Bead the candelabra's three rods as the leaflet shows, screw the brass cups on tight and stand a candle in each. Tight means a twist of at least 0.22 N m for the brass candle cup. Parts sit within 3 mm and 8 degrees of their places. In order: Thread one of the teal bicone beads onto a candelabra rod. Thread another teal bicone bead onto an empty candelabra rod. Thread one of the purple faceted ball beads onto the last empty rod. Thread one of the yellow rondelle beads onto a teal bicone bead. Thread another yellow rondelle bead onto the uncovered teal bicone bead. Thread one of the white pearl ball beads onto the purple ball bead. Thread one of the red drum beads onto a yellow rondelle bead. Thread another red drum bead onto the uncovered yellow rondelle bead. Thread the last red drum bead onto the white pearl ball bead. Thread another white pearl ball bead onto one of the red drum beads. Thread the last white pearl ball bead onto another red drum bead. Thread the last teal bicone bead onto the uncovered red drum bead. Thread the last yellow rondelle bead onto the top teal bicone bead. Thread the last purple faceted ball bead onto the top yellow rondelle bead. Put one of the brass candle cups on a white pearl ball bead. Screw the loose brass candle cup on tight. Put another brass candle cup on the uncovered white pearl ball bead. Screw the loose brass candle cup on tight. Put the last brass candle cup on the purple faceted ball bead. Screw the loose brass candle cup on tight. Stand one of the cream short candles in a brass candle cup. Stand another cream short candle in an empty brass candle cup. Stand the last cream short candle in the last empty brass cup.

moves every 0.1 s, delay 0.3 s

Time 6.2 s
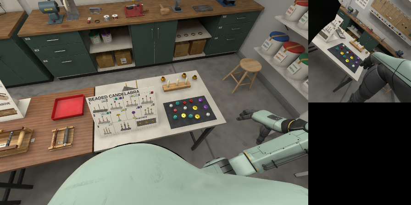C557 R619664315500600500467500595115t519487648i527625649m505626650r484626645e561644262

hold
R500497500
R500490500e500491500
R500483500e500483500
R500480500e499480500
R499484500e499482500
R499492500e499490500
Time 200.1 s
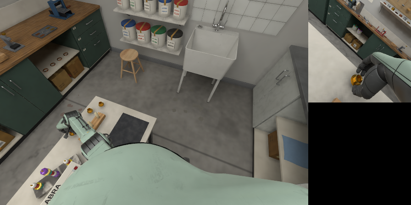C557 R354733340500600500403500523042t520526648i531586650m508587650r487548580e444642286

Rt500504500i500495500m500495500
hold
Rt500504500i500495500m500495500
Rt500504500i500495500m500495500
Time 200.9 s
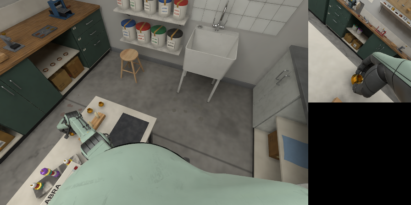C557 R354734340500600500403500523028t520531649i531579650m508579650r487548580e444642286

Rt500503499i500499499m500499499r500500499
Rt501508498i499499499m500497498r500500497
Rt501507499m500497499r500500496
Rt501504499r500500496
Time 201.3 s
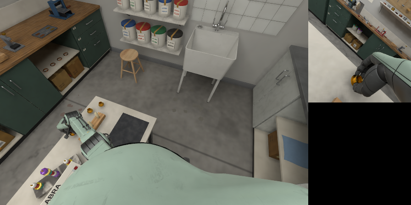C557 R354734340500600500403500523025t519532649i531574650m508577650r487548580e444642286

Rr500500497
Rr500500497
Rr500501497
hold
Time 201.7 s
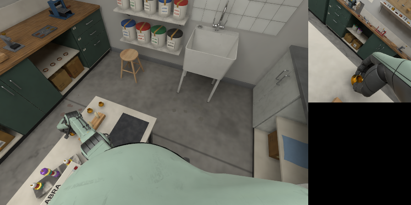C557 R354734340500600500403500523023t520533648i530575650m508576650r487548575e444642286

R500498500
R500492500r500501499
R500486499
R499485497500497500500
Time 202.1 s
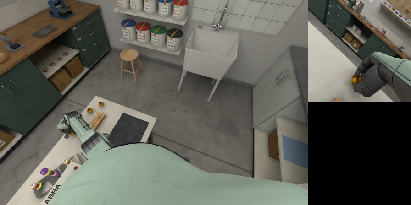C557 R354734340500600500403500523023t520533648i530575650m508576650r487549572e444642286

R498487493500494500500t500505499
R496486488500490500500i500497499r500500499
R495486482500487500500t500506499m500497499r500501498
R493486476499484500500t500507499r500501498
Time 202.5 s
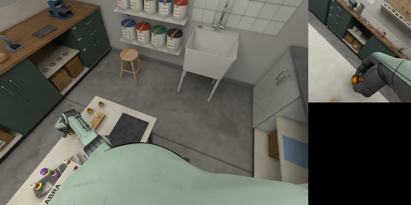C557 R354728339500600500402500520023t520533648i530575650m508576650r487550571e446645284

R492485470499482499500i500497499m500496499r500501498
R491484468500482500500
R491486466500482500500
R491487464499481500500
